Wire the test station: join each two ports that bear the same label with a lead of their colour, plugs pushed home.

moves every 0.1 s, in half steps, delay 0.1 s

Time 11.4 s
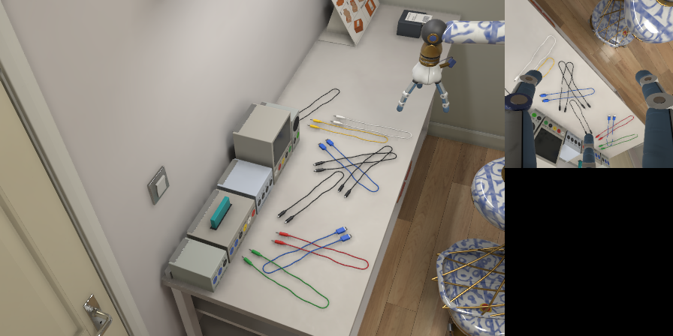C545 R610781598500600500485500401142t500418647i571541647m429541647e686718570

hold
R484504490498504504500t500506500i495497500m505497500
R458512475495512510500t500512500i490494500m510494500
R432520461493518516500t500511500i490494500m510494500
R417524452493522522500t500509499i491495499m509495499
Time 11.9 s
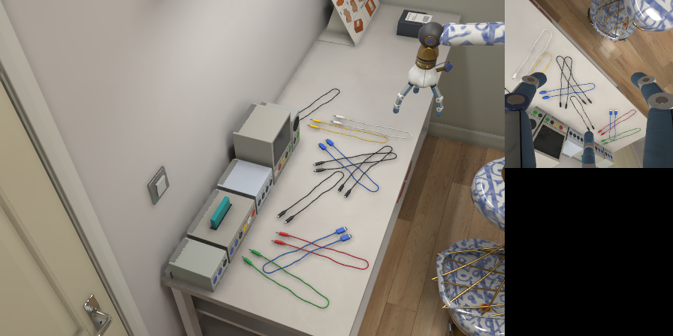C545 R604783595495600498480497402130t500427647i563536647m437536647e685718571

R413526448492522525500t500506500i491495500m509495500
R412526446492522525500t500505500i490495500m510495500
R412526446494524526500t500506500i490494500m510494500
R411526447495524528500t500507500i491495500m509495500
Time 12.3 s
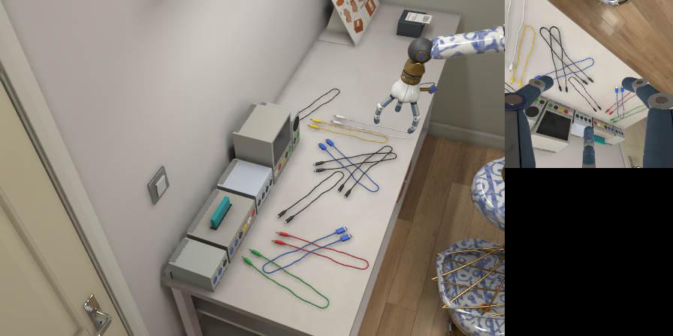C545 R584789584478597495465488407107t500435647i552530647m448530647e679720574

R411526447496524527500t500508500i496498500m504498500
R412526446498524525500t500508500i497498500m503498500
R411526445499524527500t500502500i499499500m501499500
R411526445501524528500t500509500i482489498m518489498
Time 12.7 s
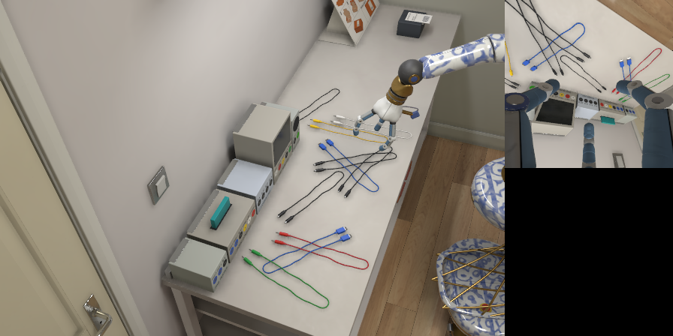C545 R565794573460592499452478415091t500445647i546527647m454526647e671722575

R409528446503524529500t500499500i499499500m501499500
R409528446505524527500t500501500i501500500m500501500
R411526445506524526500t500500499i508505500m492505500
R411526445506524526500t500502500
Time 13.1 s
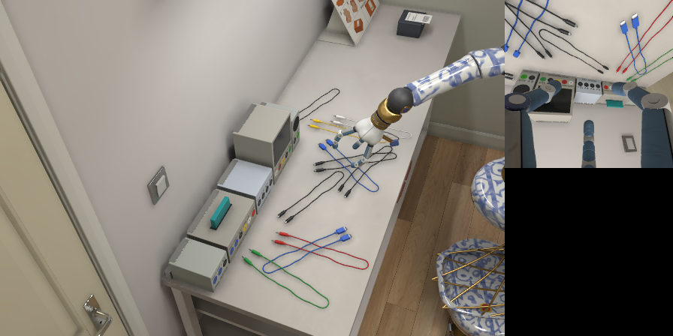C545 R544800561445583510442471424083t500447647i541524647m459524647e659727570

R411528445509524526500
R411526445511524525500
R420522450509520523500
R437518459508516519500
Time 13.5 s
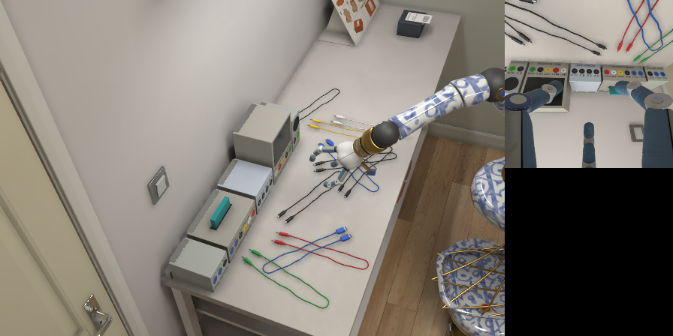C545 R525806550435572525435465433087t500449647i544526646m456526646e644737556

R460510474506510513500
hold
R497500500503502503500
hold
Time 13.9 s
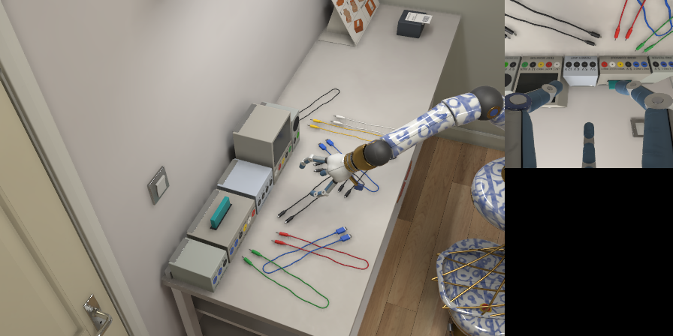C545 R518808546432566532433462436087t500449647i544526646m456526646e637746547

hold
hold
hold
R503498500 B501501499
R506500500500498500500 B502502498
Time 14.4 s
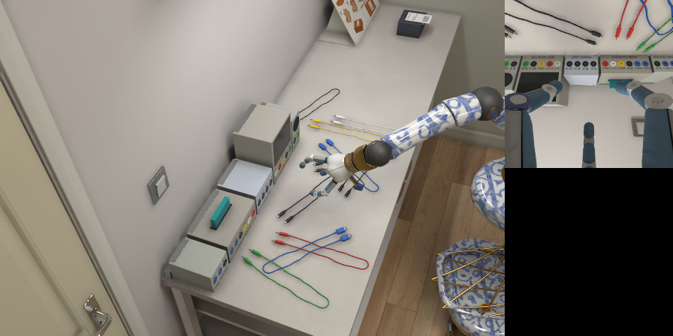C545 R518808546432565533433462436087t500449647i544526646m456526646e637746547

R507500499 B503503498
R507500499 B503503498
R507500499 B503503498
R510500499 B504504497
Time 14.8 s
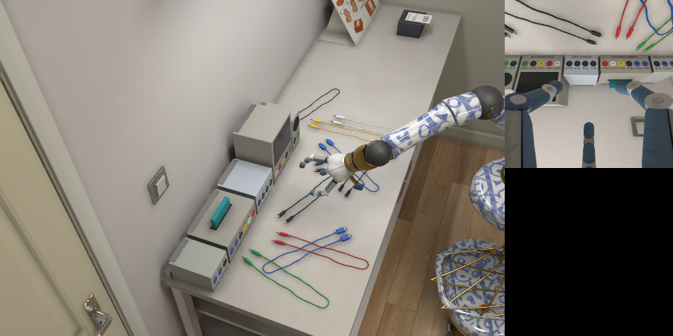C545 R518808546431565532434462435087t500449647i544526646m456526646e636745546

R512498498500498500500 B504505497
R512498498 B505505496
R513500500500498500500 B505505496
R514500501 B506506495
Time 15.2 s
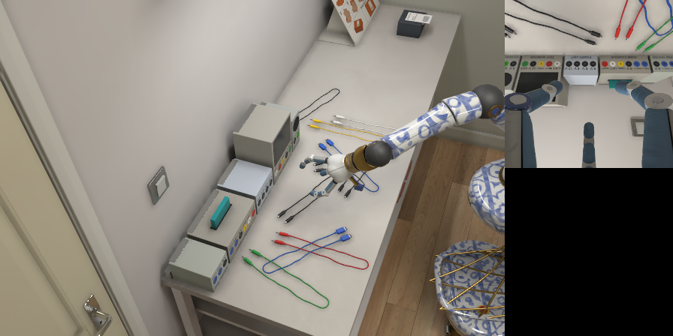C545 R518808546431565532434462435087t500449647i544526646m456526646e636743545

R517500499500498500500 B507507495
R519500497 B507507495
R517500499500498500500 B507507495
R520498499 B508508494
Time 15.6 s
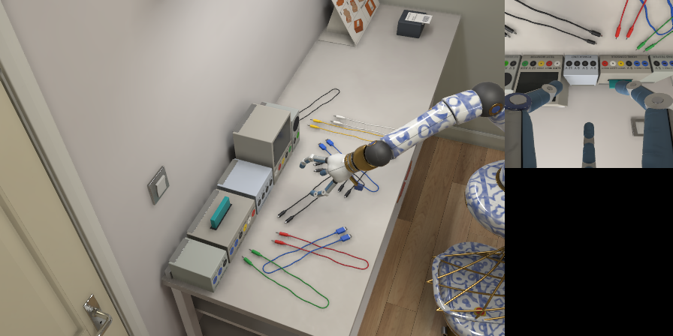C545 R518808546431565532434462436087t500449647i544526646m456526646e636740544

R520500496499498498500 B508508494
R519500497499498498500 B509509493
R523498499500496500500 B509509493
R523500499 B509510493
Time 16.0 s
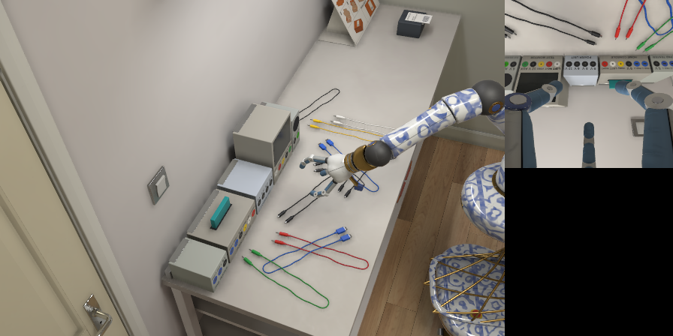C545 R518808546432565532433462436087t500449647i544526646m456526646e635737543

R524500498500498500500 B510510493
R524500498500498500500 B510510492
R524500498502496499500 B510510492
R527498498 B511511492
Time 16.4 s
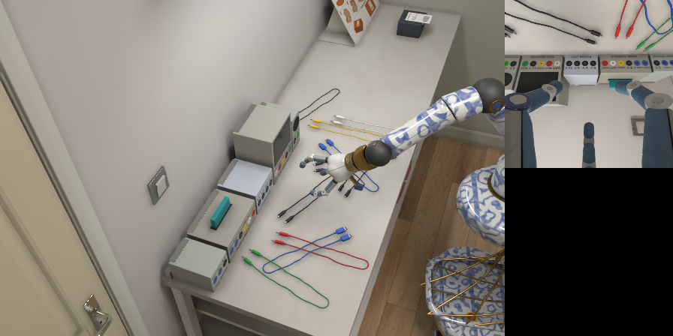C545 R518808546431565532434462436087t500449647i544526646m456526646e634734540

R529500497499498498500 B511511492
R526500496499496498500 B511511491
R528500499500496500500 B511512491
R528500499 B512512491
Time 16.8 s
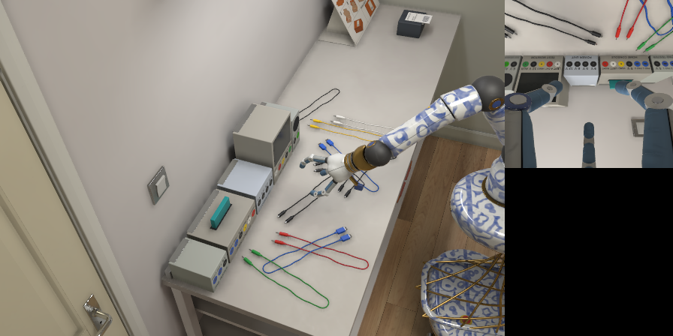C545 R518808546432565532433462436087t500449647i544526646m456526646e633730539

R527500495500498500500 B512512492
R529498497500496500500 B512512491
R530500498500496500500 B512512491
R530500498502496499500 B512512491
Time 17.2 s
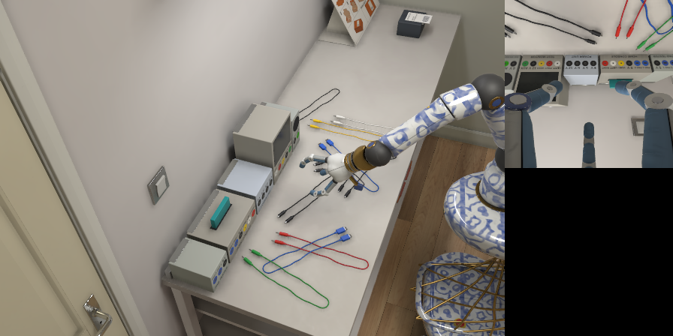C545 R518808546431565532434462436087t500449647i544526646m456526646e632727536

R530500498 B512512491
R530500495499496498500 B513513490
R530500495 B513513490
R530500498500496500500 B512512491
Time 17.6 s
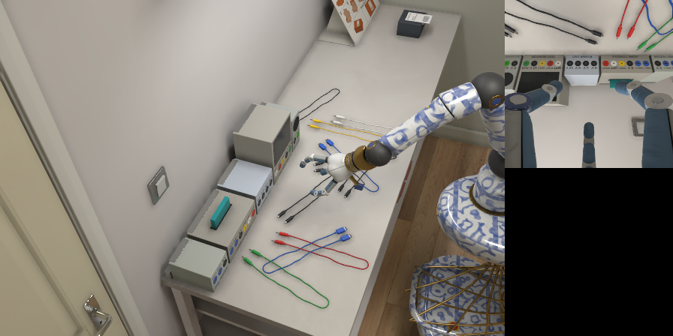C545 R518808546431565532434462436087t500449647i544526646m456526646e630725535

R530500498 B512512491
R530500498500498500500 B512512491
R529502497500496500500 B512512491
R530500498500496500500 B512512491
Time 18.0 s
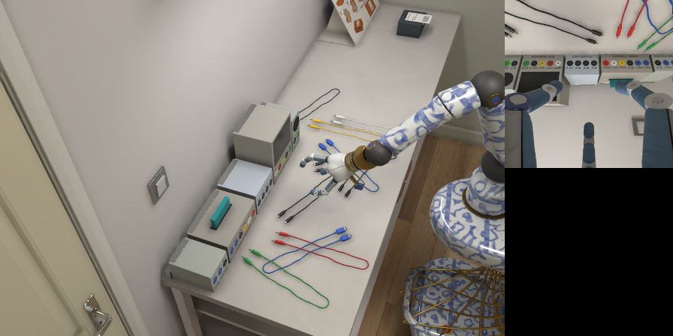C545 R518808546431565533433462436087t500449647i544526646m456526646e629722533

R530498498499496498500 B512512491
R527500498 B512512491
R529500497502498499500 B512512491
R529500497500496500500 B511512491
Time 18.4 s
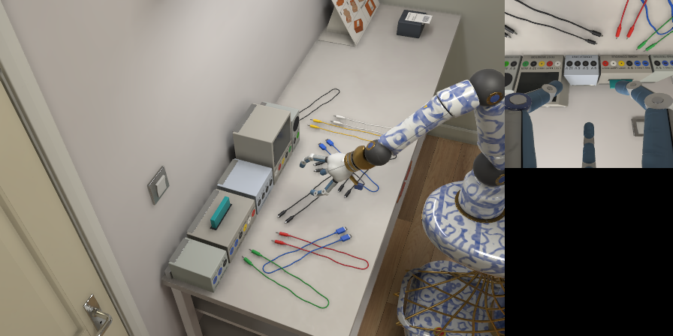C545 R518808546432565532433462436087t500449647i544526646m456526646e628720532

R527500498500496500500 B511511492
R526500499 B511511492
R524500498500498500500 B511511492
R525500495500496500500 B510511492
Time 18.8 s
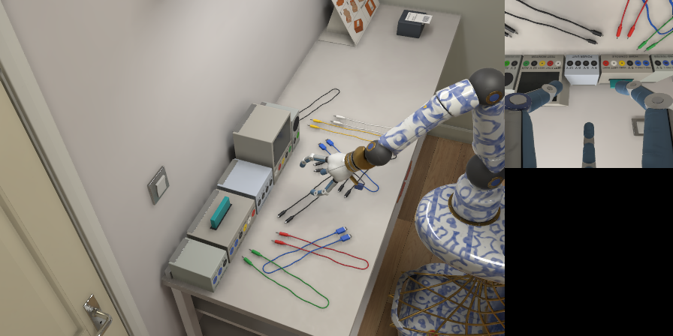C545 R518808546432565533433462436087t500449647i544526646m456526646e627719531

R526500496 B510510493
R524500498499498498500 B510509493
R520500499499498498500 B509509493
R520500499500498500500 B509509493
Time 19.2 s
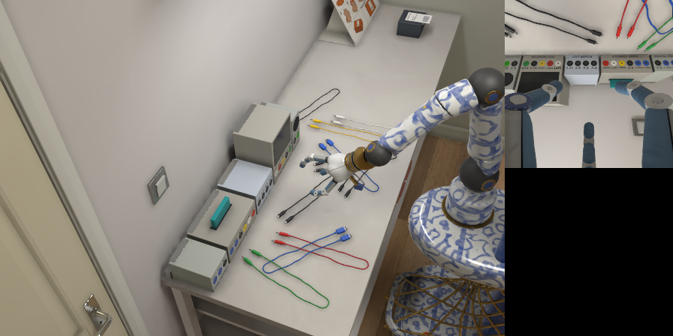C545 R518808546432565533433462436087t500449647i544526646m456526646e626718531

R521500497500498500500 B508509493
R520500499500496500500 B508508494
R520500499 B508508494
R517500499 B507507495
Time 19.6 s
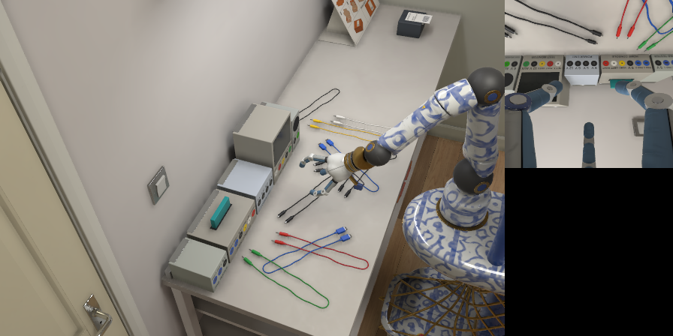C545 R518808546431565532433462436087t500449647i544526646m456526646e626717530

R514500498502498499500 B506507495
R516500500 B506506495
R516500500 B506506495
R513500500 B506505496
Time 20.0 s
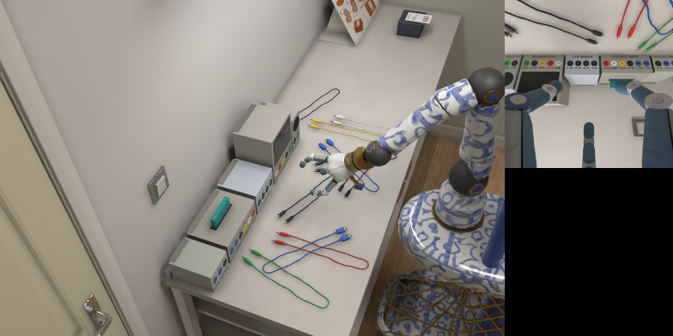C545 R518808546432565533433463436087t500449647i544526646m456526646e625717529

R512500498500498500500 B505505497
R510500499 B504504497
R508500501 B503504497
R507500499 B503503498
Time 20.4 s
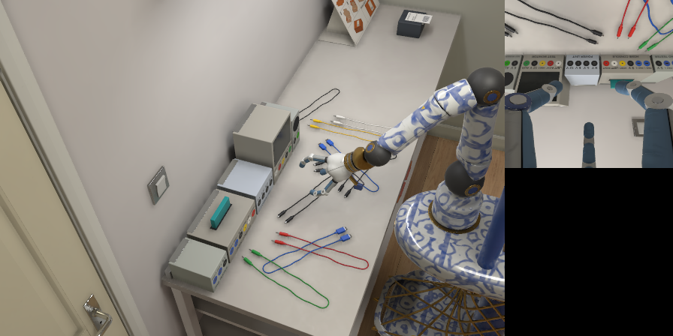C545 R518808546432565533433462436087t500449647i544526646m456526646e625717529

R506500498 B503503498
R504500499499498498500
R503500500 B501502499
R504498502
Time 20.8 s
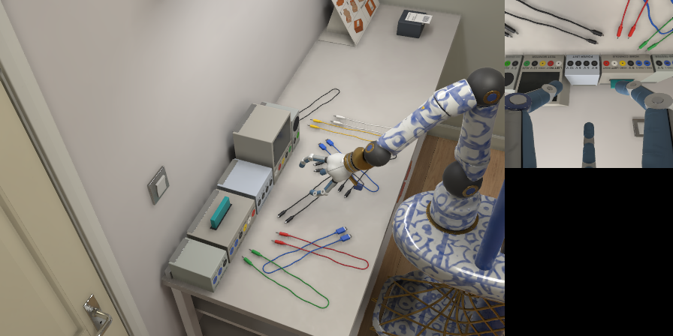C545 R518808546432566533433463436087t500449647i544526646m456526646e625717529

hold
hold
hold
hold
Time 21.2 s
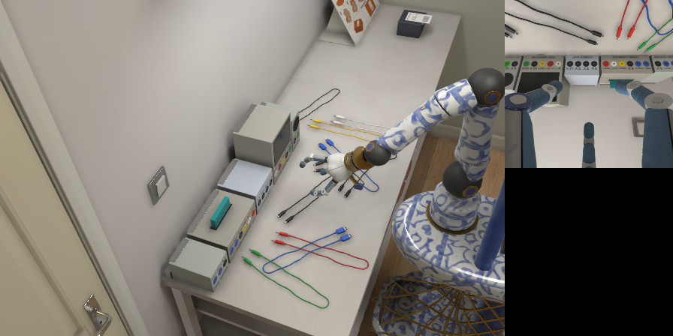C545 R518808546432566533433462436087t500449647i544526646m456526646e625717529

hold
Re499500490
hold
R502506509500498500500t500505500i495497500m504497500
R508516528499494498500t500511500i491494500m509494500
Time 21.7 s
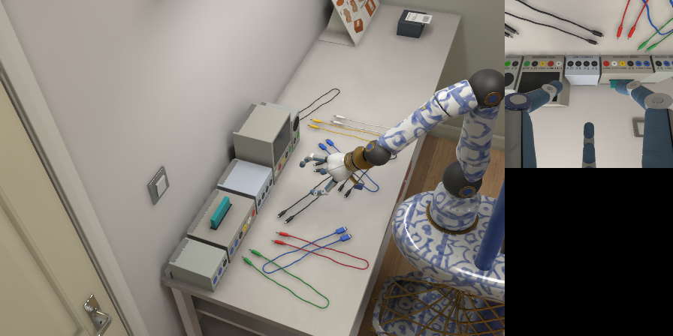C545 R518808546432566533433463436087t500449647i544526646m456526646e625717528

R512522539498486494500t500512500i489494500m511494500
R514522538498474488500t500512500i490494500m510494500
R508514530498470488500t500512500i490494500m510494500e498500494
R504508523499474490500t500513500i490494500m510494500e490500488
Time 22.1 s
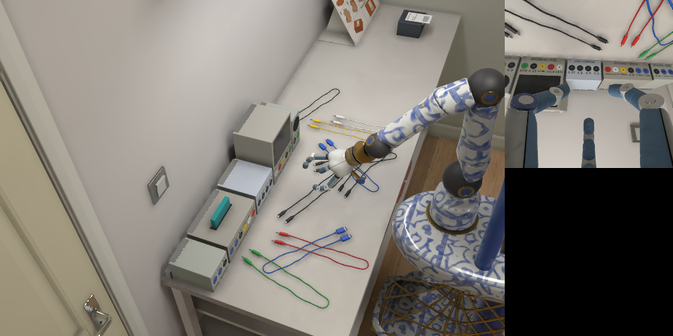C545 R520812553432569524439465429063t500461647i534520646m466520646e625717529

R504510517501480492500t500513500i490494500m510494500e489500496
R507510518501484492500t500512500i490494500m510494500
R506510519501480492500t500506500i491495500m510495500
R506512526501472489500t500504500i496498500m504498500
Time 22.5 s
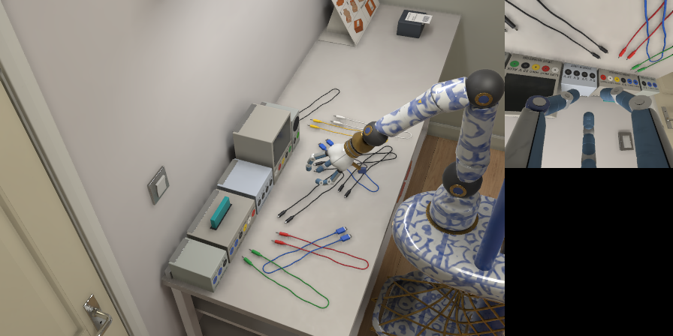C545 R521814556434574513449468420034t500477647i523513647m477513647e623717528

R508514530501466486500m502499500
R509516532501464486500t500506497i494497497m505497497
R509516532504464486500t500501500i499499500m501499500
R508516530507466486500t500503499i496498499m504498499
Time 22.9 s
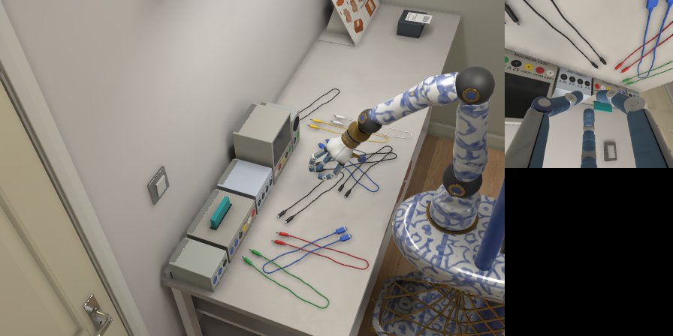C545 R523817562440580498467473409023t500482646i517510646m483510646e618718532

R506516529507466486500t500507497i492495496m509495496
R508516530507464486500t500498501i500500501m500500501
R508516530508464488500
R506516529509466489500
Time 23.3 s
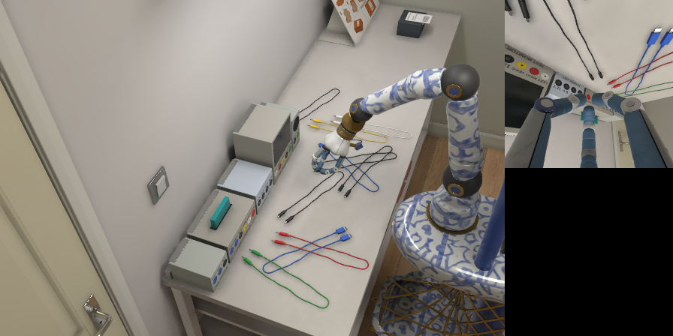C545 R525821568450586487490480403010t500487644i511507644m489506644e611719539

R508516528509466489500
R508516528511464491500
R506516529511464491500
R506516529512466492500
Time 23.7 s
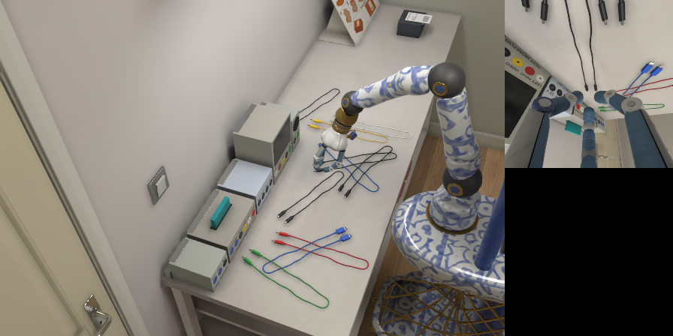C545 R528825574461590482515487402020t500482647i516509647m485509647e605722545

R506516529513466494500
R508516528513466494500
R508516528513464494500
R508516528515464495500
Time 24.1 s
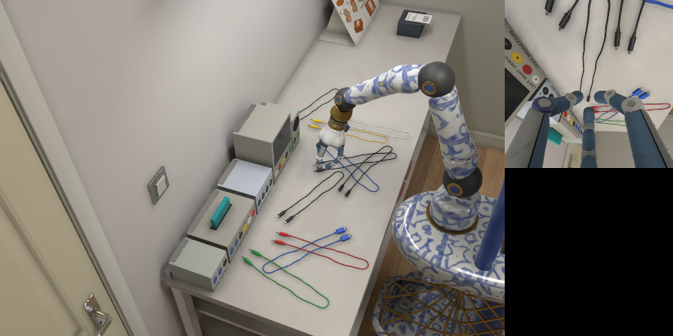C545 R529828580471594481540494409020t500481647i516509647m484509647e600724549

R509516526516466497500
R509516526516466497500e479508500
R508518528514464498500e472508492
R506518526514464501500e475508492
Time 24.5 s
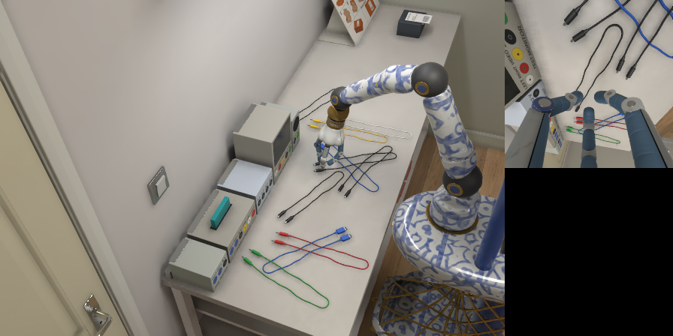C545 R532832586479597485563502422020t500481647i516509647m484509647e596726551

R508516528515466503500e481506493
R509516526515466503500e482506491
R509516526515466503500e484508493
R509516526515464503500e485508495
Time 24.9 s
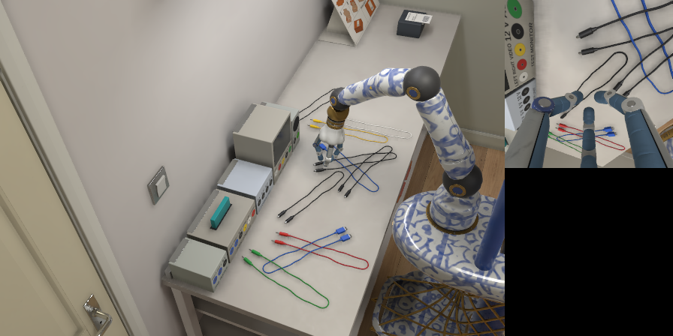C545 R533836592481598490581510442020t500481647i516509647m484509647e591728550

R509516526514464504500e485506497
R509518529514464507500e491504505
R509518529512466508500
R511518528512466508500
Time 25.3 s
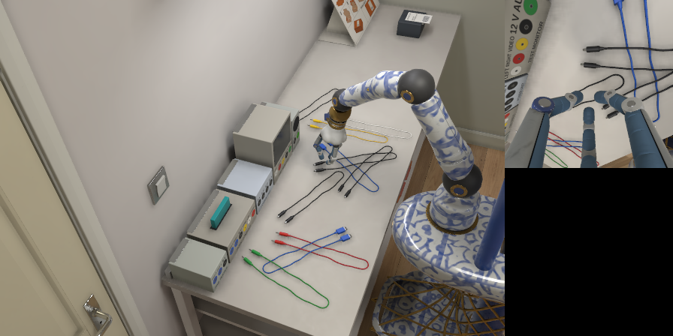C545 R535840599480598495593517468020t500481647i516509647m484509647e588730550

R509518526513464510500
R507522523512464511500
R504526520509468511500
R500530516506474508500
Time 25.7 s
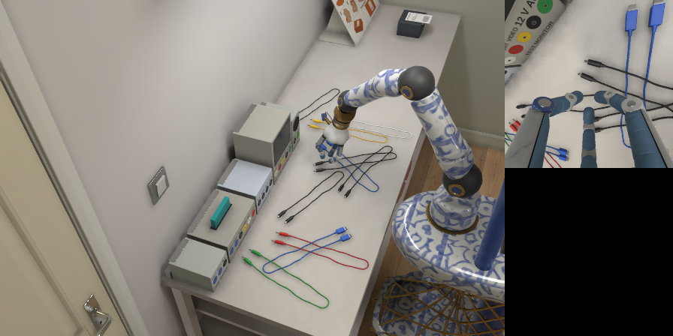C545 R537844604474597498597526495020t500481647i516509647m484509647e590731556

R498528510504484505500
R495514504503494503500
R498502501501498502500
hold
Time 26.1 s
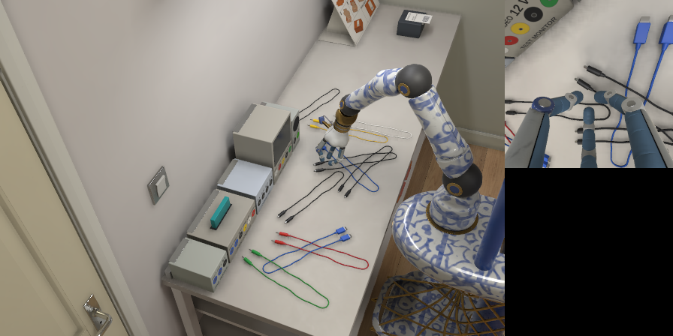C545 R537850607471596497595529509020t500481647i516509647m484509647e589733560

hold
R485522497499500498500
R472542495499498496500
R473546496
